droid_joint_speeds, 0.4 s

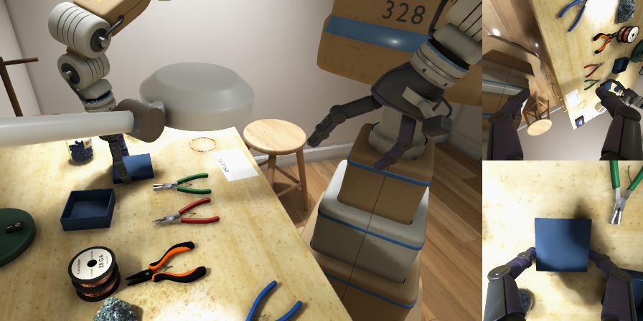R joints 83 52 -117 51 -66 24 47, 363 -532 16, -12 12 -99, 71 70 0, 79, tips 0 -49 146, 0 47 147. L joints 101 2 -95 97 -58 4 -50, 345 -71 201, 3 -43 -90, 51 -77 38, 107, tips 0 62 146, 0 -62 146. Torso joints 485. Camera 802 -35 470, -74 -35 -57, -46 89 4

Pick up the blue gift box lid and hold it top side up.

[0.05, 0.03, 0.02, 0.07, -0.05, -0.03, 0.01, 0.49, 0.000, 0.000, 0.000, 0.000, -0.003, -0.002, -0.04, 0.02, 0.00, -0.02, 0.02, 0.00, 0.02, 0.15, 0.000, 0.000, 0.000, 0.000, 0.000, 0.000, 0.000]
